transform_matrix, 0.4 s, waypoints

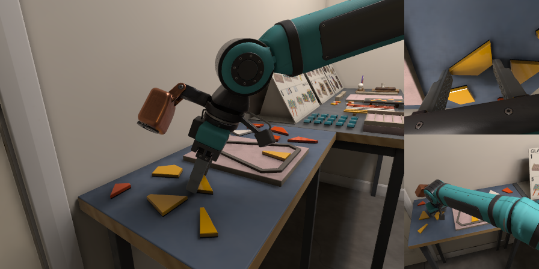R 565 591 19, 31 22 -93, -60 80 0, 60. Camera 229 828 229, 77 -57 -29, -61 -79 -4
matrix: -0.741 -0.598 0.306 0.565 -0.554 0.802 0.224 0.591 -0.379 -0.003 -0.925 0.019; gripper: 0.060

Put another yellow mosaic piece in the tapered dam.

matrix: -0.673 -0.686 0.277 0.561 -0.636 0.728 0.256 0.576 -0.377 -0.004 -0.926 0.050; gripper: 0.050
